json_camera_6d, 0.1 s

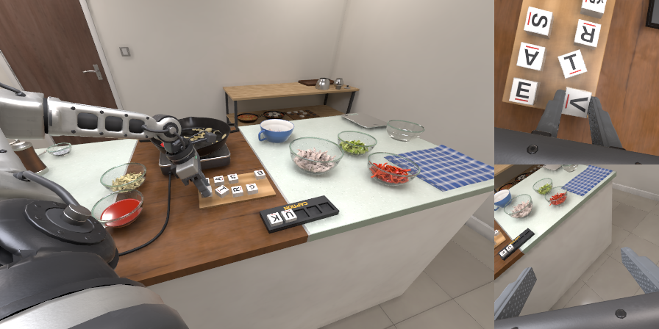R 366 127 -43, 27 5 96, 94 23 -27, 110. L -123 70 583, 33 74 58, 25 53 -81, 31. Base. Head 43 33. Camera 430, 0 -84 -54
{"right": {"position": [0.366, 0.127, -0.043], "rotation": [0.230, -0.973, -0.013, 0.936, 0.225, -0.272], "gripper": 0.110}, "left": {"position": [-0.123, 0.070, 0.583], "rotation": [0.912, -0.410, 0.010, 0.245, 0.527, -0.814], "gripper": 0.031}, "base": [0.000, 0.000, 0.000], "head": [0.748, 0.575]}

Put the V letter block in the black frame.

{"right": {"position": [0.366, 0.127, -0.043], "rotation": [0.230, -0.973, -0.013, 0.936, 0.225, -0.272], "gripper": 0.110}, "left": {"position": [-0.090, 0.057, 0.567], "rotation": [0.916, -0.401, 0.019, 0.258, 0.552, -0.793], "gripper": 0.025}, "base": [0.000, 0.000, 0.000], "head": [0.747, 0.575]}
